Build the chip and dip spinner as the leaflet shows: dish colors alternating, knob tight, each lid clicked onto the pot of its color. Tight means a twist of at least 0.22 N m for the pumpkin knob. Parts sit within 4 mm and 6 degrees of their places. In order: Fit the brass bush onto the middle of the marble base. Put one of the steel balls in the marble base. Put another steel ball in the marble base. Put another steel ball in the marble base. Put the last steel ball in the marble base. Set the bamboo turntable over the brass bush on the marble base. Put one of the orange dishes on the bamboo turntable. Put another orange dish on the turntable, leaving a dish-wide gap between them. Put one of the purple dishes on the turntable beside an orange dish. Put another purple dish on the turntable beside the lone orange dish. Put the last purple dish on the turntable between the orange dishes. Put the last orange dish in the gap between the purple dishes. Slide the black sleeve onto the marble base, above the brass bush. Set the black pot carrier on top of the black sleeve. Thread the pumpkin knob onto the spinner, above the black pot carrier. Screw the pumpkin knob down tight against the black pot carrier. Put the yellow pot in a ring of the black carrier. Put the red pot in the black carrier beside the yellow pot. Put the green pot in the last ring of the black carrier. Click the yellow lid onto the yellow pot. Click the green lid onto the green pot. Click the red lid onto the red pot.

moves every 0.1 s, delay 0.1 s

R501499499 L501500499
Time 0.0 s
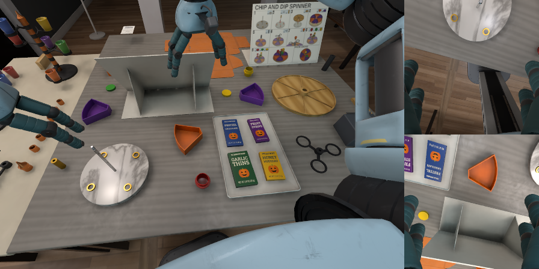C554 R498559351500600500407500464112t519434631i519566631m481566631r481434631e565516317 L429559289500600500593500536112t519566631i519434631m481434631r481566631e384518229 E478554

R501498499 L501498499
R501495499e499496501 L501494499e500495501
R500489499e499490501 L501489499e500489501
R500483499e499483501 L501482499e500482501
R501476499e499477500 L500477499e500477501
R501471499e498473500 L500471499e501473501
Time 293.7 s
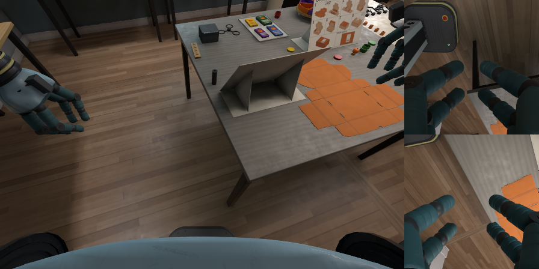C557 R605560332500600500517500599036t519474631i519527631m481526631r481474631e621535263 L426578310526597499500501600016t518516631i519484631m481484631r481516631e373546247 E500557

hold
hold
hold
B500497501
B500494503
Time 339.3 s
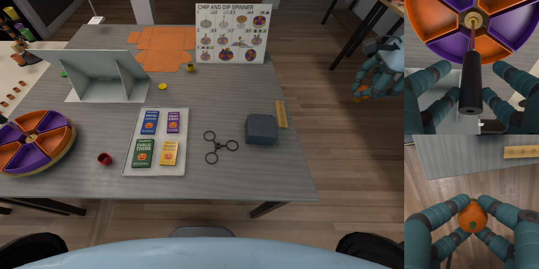C557 R606575332500600500516500599006t520491630i519514630m481509630r481493629e624542261 L327601336502591542400502501044t518530631i519470631m481481634r481518633e375552254 E500557

L500504498
L501504498
L501504499
L501499499
hold
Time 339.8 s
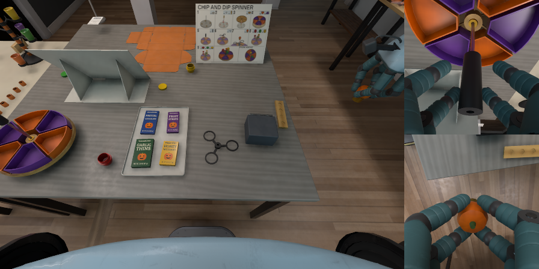C557 R606575333500600500516500599006t520491630i519514630m481509630r481493629e623542261 L327603336502590543400502501044t518530631i519470631m481481633r481518633e375552253 E500557

hold
hold
hold
hold
hold
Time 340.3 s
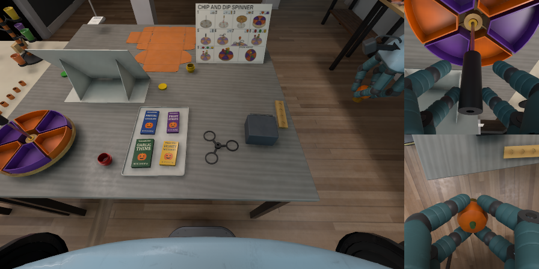C557 R606575333500600500516500599006t520491630i519514630m481509630r481493629e624542261 L327602336502591542400502501044t518530631i519470631m481481634r481518633e375552253 E500557

hold
L500497500
L501496500
L501496499
L501497499
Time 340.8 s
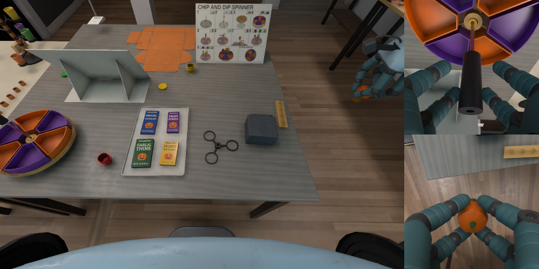C557 R606575333500600500516500599006t520491630i519514630m481509630r481493629e624542261 L327602336502591542400502501044t518530631i519470631m481481634r481518633e375552254 E500557

hold
hold
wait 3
L501499498
L501499497
hold
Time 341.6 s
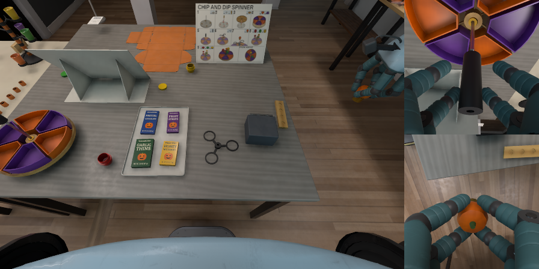C557 R606575332500600500516500599006t520491630i519514630m481509630r481493629e624542261 L327601336502591542400502501044t518530631i519470631m481481634r481518633e375552254 E500557

hold
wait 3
L501501499
L501502499
L501503499
L501503499
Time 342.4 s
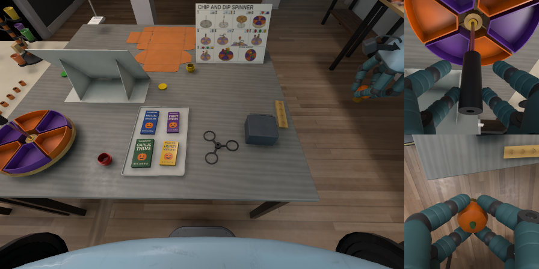C557 R606575333500600500516500599006t520491630i519514630m481509630r481493629e624542261 L327602336502591542400502501044t518530631i519470631m481481634r481518633e375552253 E500557

L501504499
L501499499
hold
hold
hold
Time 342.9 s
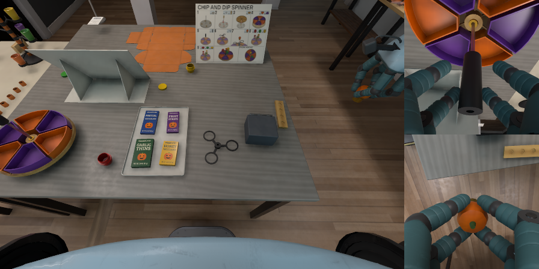C557 R606575333500600500516500599006t520491630i519514630m481509630r481493629e623542261 L327602336502590543400502501044t518530631i519470631m481481634r481518633e374552253 E500557

hold
hold
hold
L500498499
L500496499
hold
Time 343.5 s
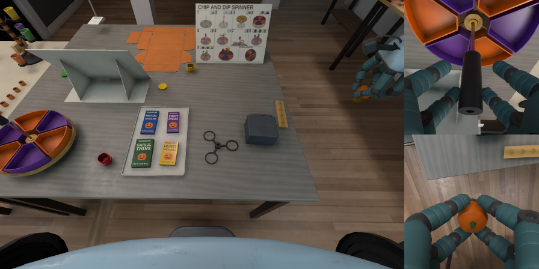C557 R606575333500600500516500599006t520491630i519514630m481509630r481493629e624542261 L327602336502591542400502501044t518530631i519470631m481481634r481518633e375552253 E500557

hold
L501498499
hold
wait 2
L501500498
L501502498500500499500
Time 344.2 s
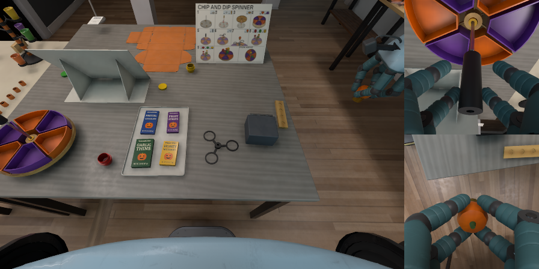C557 R606575332500600500516500599006t520491630i519514630m481509630r481493629e624542261 L327602336502591542400502501044t518530631i519470631m481481634r481518633e375552254 E500557

L501503498
L501503498
L501503499
L501504499
L501499499
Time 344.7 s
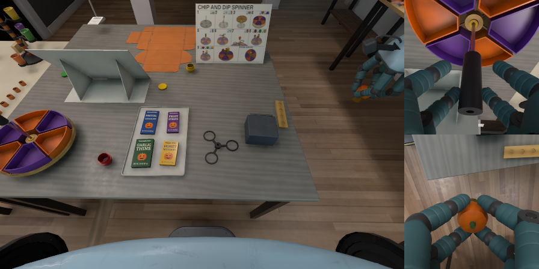C557 R606575333500600500516500599006t520491630i519514630m481509630r481493629e623542261 L327603336503590542400503501044t518530631i519470631m481481633r481518633e375552254 E500557

hold
hold
hold
hold
hold
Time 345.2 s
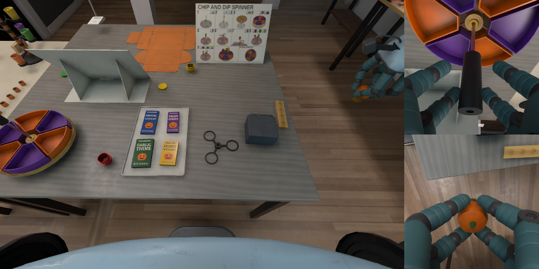C557 R606575333500600500516500599006t520491630i519514630m481509630r481493629e624542261 L327602336503591542400503501044t518530631i519470631m481481634r481518633e375552254 E500557

L501497499
L501496499
hold
hold
hold
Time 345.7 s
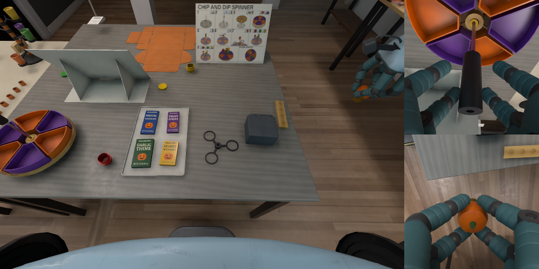C557 R606575333500600500516500599006t520491630i519514630m481509630r481493629e624542261 L327602336503591542400503501044t518530631i519470631m481481634r481518633e375552254 E500557

L500498498
hold
hold
L501499499
hold
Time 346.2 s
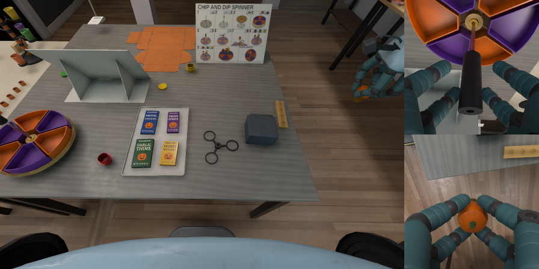C557 R606575332500600500516500599006t520491630i519514630m481509630r481493629e624542261 L327601336503591542400503501044t518530631i519470631m481481634r481518633e375552254 E500557

hold
L501500499
L501501500
L502503500500500501500
L502503500
L502503499
L501503499
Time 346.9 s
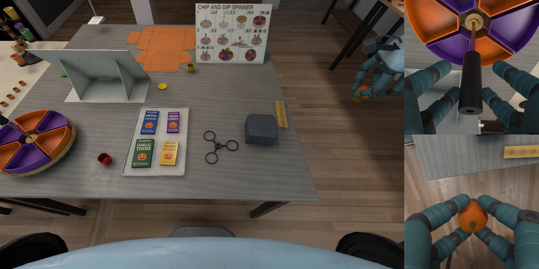C557 R606575332500600500516500599006t520491630i519514630m481509630r481493629e624542261 L328602336503591542400503501044t518530631i519470631m481481634r481518633e375552254 E500557

L500499499
hold
hold
hold
hold
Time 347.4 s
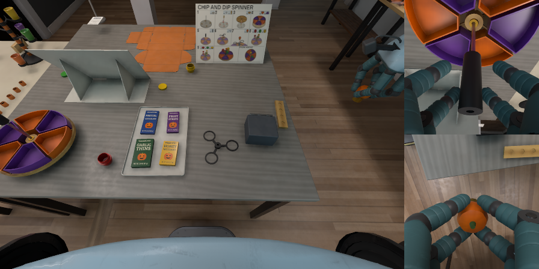C557 R606575333500600500516500599006t520491630i519514630m481509630r481493629e623542261 L327602336502591542400502501044t518530631i519470631m481481634r481518633e375552254 E500557

hold
L501497499
L501496499
L501495499
hold
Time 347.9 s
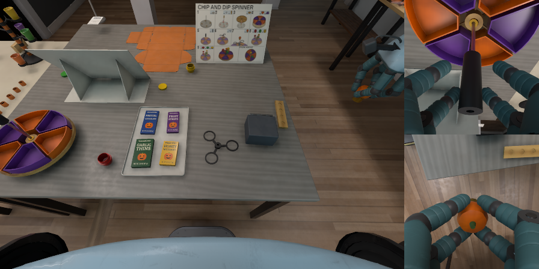C557 R606575333500600500516500599006t520491630i519514630m481509630r481493629e624542261 L328602336502591542400502501044t518530631i519470631m481481634r481518633e375552254 E500557

hold
hold
hold
hold
hold
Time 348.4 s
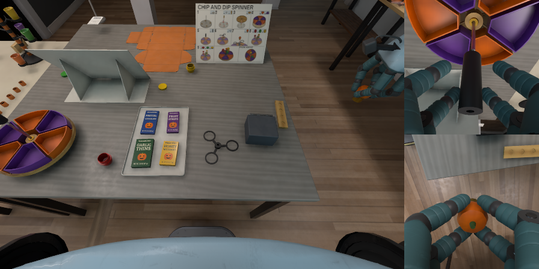C557 R606575332500600500516500599006t520491630i519514630m481509630r481493629e624542261 L328601336502591542400502501044t518530631i519470631m481481634r481518633e375552253 E500557

hold
hold
L500501499
L500503499
L500504499
L500504499
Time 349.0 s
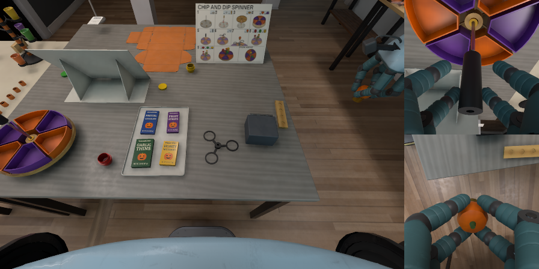C557 R606575333500600500516500599006t520491630i519514630m481509630r481493629e624542261 L327602336502591542400502501044t518530631i519470631m481481634r481518633e375552254 E500557

L501504499
L501499499
hold
hold
hold
